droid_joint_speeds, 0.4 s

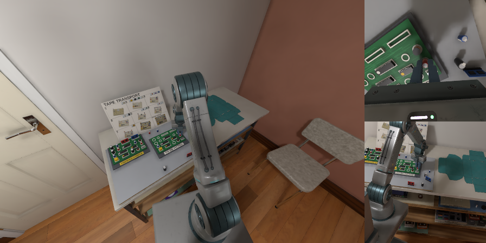R joints -4 38 -8 106 8 36 1, 562 -13 55, 1 0 -100, -15 -99 0, 11. Torso joints 511. Base. Camera 1 128 726, 70 -20 -69, -27 -96 0

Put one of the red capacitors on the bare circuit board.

[0.02, 0.10, 0.02, -0.02, 0.02, -0.06, -0.01, 1.00, -0.002, 0.000, 0.000, 0.000]
